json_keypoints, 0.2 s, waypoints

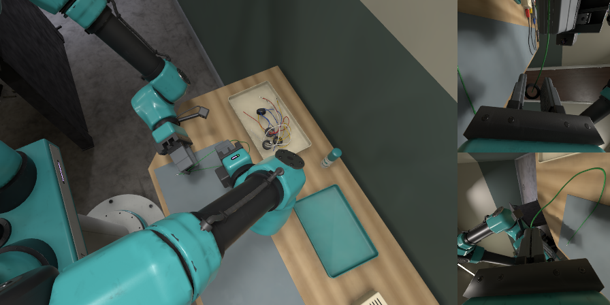R 618 -124 142, -2 90 -43, 9 -43 -90, 0. L 525 -109 110, 8 -99 -14, -32 -16 94, 28. Camera 528 -335 686, 16 34 -93, 89 -45 -1
{"right": {"points": [620.6, -232.2, 193.4, 617.1, -119.5, 151.0, 618.9, -128.2, 132.6]}, "left": {"points": [515.5, 9.7, 127.2, 517.7, -112.5, 132.5, 532.6, -104.9, 88.0]}}

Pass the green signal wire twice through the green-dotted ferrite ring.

{"right": {"points": [600.6, -240.3, 182.7, 598.8, -126.4, 143.6, 600.8, -134.4, 125.4]}, "left": {"points": [515.4, 9.6, 127.2, 521.9, -110.4, 119.9, 528.4, -107.1, 100.6]}}
